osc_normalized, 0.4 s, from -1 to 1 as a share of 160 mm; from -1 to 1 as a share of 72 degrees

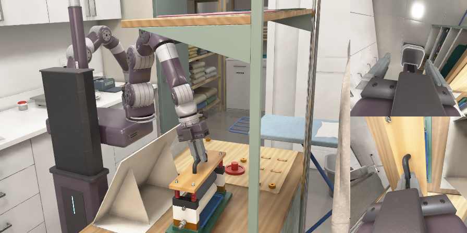R -127 -551 215, -4 -28 -96, -6 96 -28, 13. L 443 134 178, 0 0 -100, 0 -100 0, 94. Base. Camera -1117 -1024 693, 83 47 -28, 48 -88 -5

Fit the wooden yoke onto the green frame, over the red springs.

[-0.002, -0.011, -0.050, 0.000, 0.000, 0.000, 1.00, 0.000, 0.000, 0.000, 0.000, 0.000, 0.000, -1.00, 0.000, 0.000, 0.000]
